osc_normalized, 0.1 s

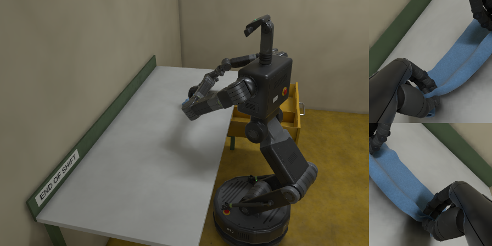R 561 -252 843, 12 7 -99, 86 48 13, 3, tips 15 38 123, 21 56 125, 4 56 125, -13 52 122, -28 54 109. L 525 -70 843, 14 -2 -99, -98 12 -14, 4, tips 17 -37 124, 22 -56 126, 4 -57 125, -13 -51 122, -28 -53 109. Base. Camera -687 1401 1932, 56 -62 -56, -76 -65 -5

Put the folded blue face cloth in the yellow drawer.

[0.012, 0.002, 0.047, 0.004, -0.008, 0.000, 0.99, 0.000, 0.000, 0.000, 0.000, 0.000, 0.000, 0.000, 0.000, 0.000, 0.000, 0.000, 0.000, 0.000, 0.000, 0.000, 0.010, 0.007, 0.047, 0.000, 0.000, 0.000, 1.00, 0.000, 0.000, 0.000, 0.000, 0.000, 0.000, -0.002, 0.008, -0.004, 0.000, 0.000, 0.000, 0.000, 0.000, 0.000, 0.000, 0.000, 0.000]
